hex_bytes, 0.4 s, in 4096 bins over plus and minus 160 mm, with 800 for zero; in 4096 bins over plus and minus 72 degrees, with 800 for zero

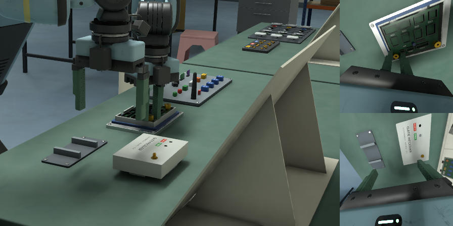R -92 298 959, 1 100 0, 92 -1 -38, 109. L -25 376 1176, 0 100 0, 81 0 59, 21. Base. Camera 412, 1 30 95, 100 -5 0

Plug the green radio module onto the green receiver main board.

8008008008008008000178148136F4800800800CFD800800800
